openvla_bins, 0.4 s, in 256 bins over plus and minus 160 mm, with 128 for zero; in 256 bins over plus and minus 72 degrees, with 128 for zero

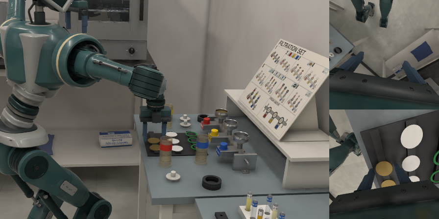R -39 107 1505, -5 94 33, 99 0 16, 56. L -388 -358 1771, -5 94 33, -72 -27 64, 110. Base. Camera 1391, 5 -94 -33

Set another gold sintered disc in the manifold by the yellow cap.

128 128 128 128 128 128 105 128 128 128 128 128 128 255 128 128 128
